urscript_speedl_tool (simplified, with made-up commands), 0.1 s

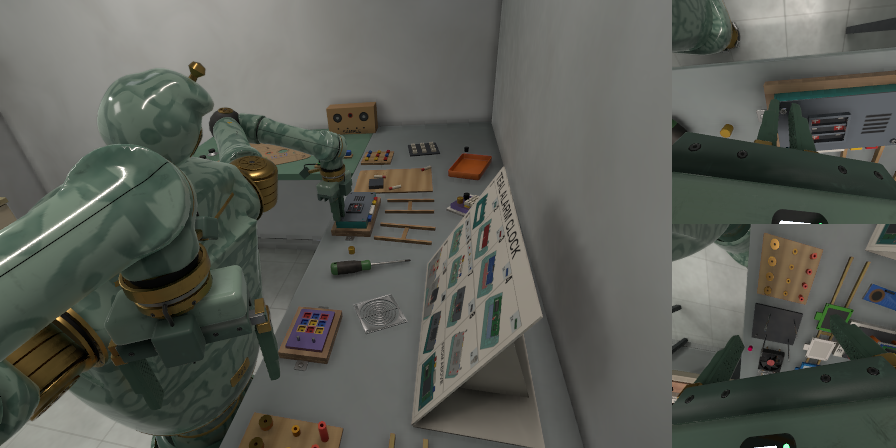R -166 322 253, -1 100 1, 98 1 21, 110. L -59 547 959, 0 100 2, 53 -2 85, 14. Base. Camera 1404, -6 51 86, 99 12 0

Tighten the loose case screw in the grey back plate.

right: speedl(in_tool([0.000, 0.000, 0.000, 0.00, 0.00, 0.00]), a=5)
right: rq_move(0)
left: speedl(in_tool([0.000, 0.000, 0.000, 0.00, 0.01, -1.99]), a=5)
left: rq_move(223)
set_base([0.000, 0.000, 0.00])
